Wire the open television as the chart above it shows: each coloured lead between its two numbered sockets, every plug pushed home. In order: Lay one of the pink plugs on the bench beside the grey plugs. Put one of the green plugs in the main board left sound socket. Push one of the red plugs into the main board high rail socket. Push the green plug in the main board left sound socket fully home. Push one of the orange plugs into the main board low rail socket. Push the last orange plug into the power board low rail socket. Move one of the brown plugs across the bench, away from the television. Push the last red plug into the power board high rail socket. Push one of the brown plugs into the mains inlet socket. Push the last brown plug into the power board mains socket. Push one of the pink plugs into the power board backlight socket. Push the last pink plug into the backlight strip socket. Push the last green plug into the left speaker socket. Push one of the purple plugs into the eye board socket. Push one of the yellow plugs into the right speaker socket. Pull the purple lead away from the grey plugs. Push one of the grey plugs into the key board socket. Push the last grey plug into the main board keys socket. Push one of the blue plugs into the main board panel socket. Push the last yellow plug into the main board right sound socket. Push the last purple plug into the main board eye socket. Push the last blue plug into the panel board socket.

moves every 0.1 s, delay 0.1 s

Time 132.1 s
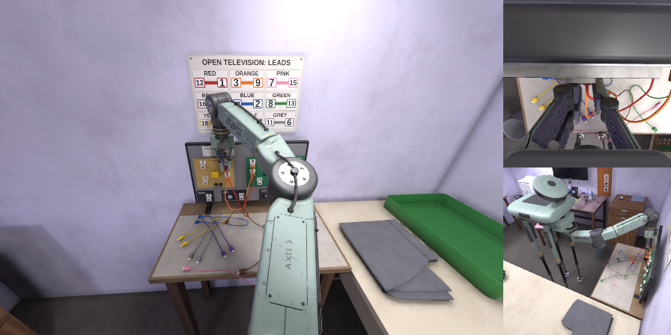C527 R474575405499599517600499506013e520548325 E497527

R499501501502500501507
R499501500
R499501499
hold
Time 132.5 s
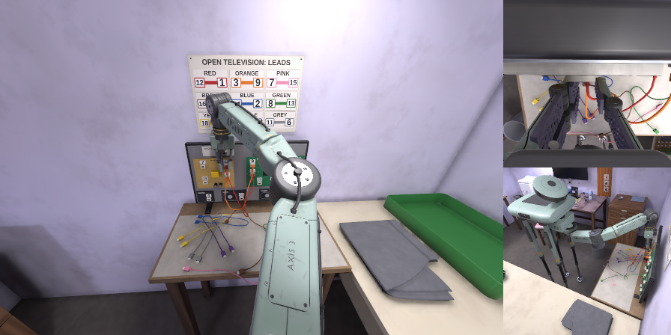C527 R474576405499598518600500506020e522548324 E497527

hold
hold
R500500500500500500480
hold
hold
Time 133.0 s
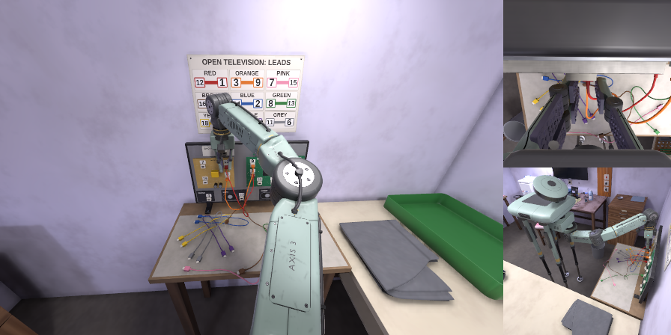C527 R474576405499598519600500506020e522548324 E497527

hold
hold
hold
hold
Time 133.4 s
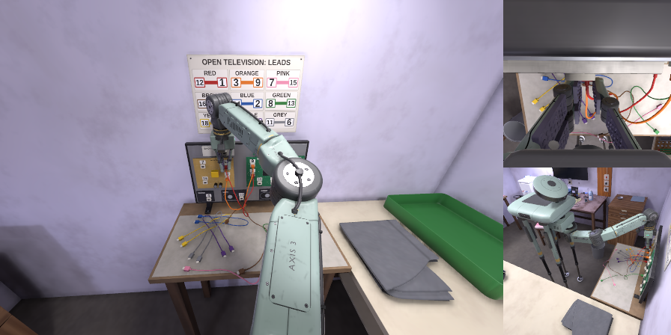C527 R474576405499598519600500506013e522548324 E497527

hold
R499500500500501500500
R499500501501501501500
R499501503
R499501504
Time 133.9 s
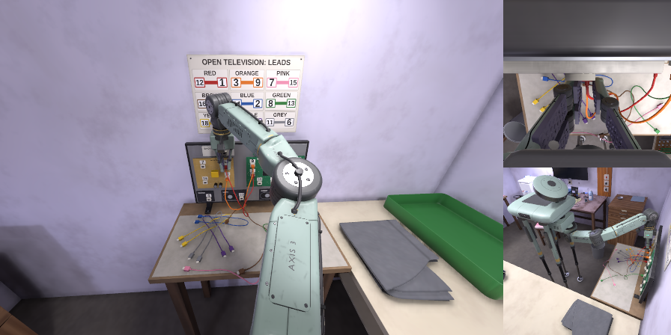C527 R474576405499598519600500505013e522548324 E497527

R499501505
R499501506
R499501507
R499501509
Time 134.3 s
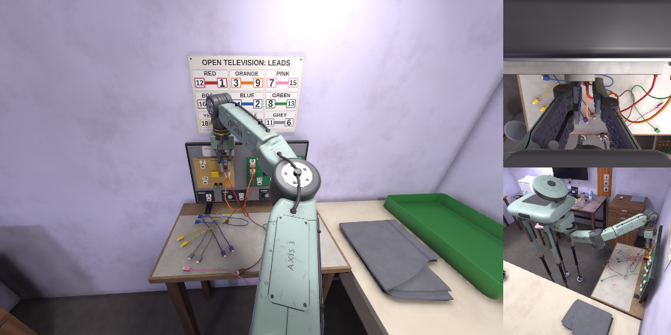C527 R474576405499598518600500505013e521549325 E497527

R499501510
R500502501500500500500
R500501501502501500500
hold
